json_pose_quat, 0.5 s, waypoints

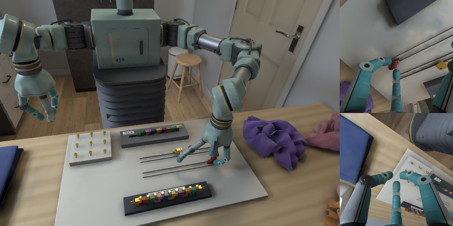R 417 -285 165, 0 0 -100, 1 100 0, 18, tips 0 -17 146, 14 9 146, -14 9 146. L 585 200 43, 0 0 -100, -2 -100 0, 86, tips 0 111 126, 18 -10 146, -18 -10 147. Base. Camera 987 -84 584, -75 24 -62, 26 96 6
{"right": {"position": [0.417, -0.285, 0.165], "rotation": [0.001, -0.004, -1.000, 0.000], "gripper": 0.018, "thumb": [0.000, -0.017, 0.146], "index": [0.014, 0.009, 0.146], "middle": [-0.014, 0.009, 0.146]}, "left": {"position": [0.585, 0.200, 0.043], "rotation": [0.001, -1.000, 0.008, -0.001], "gripper": 0.086, "thumb": [0.000, 0.111, 0.126], "index": [0.018, -0.010, 0.146], "middle": [-0.018, -0.010, 0.147]}, "base": [0.000, 0.000, 0.000]}

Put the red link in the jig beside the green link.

{"right": {"thumb": [0.000, -0.018, 0.146], "index": [0.015, 0.009, 0.146], "middle": [-0.015, 0.009, 0.146]}, "left": {"position": [0.585, 0.201, 0.037], "gripper": 0.079, "thumb": [0.000, 0.113, 0.125], "index": [0.013, -0.008, 0.147], "middle": [-0.013, -0.007, 0.148]}}
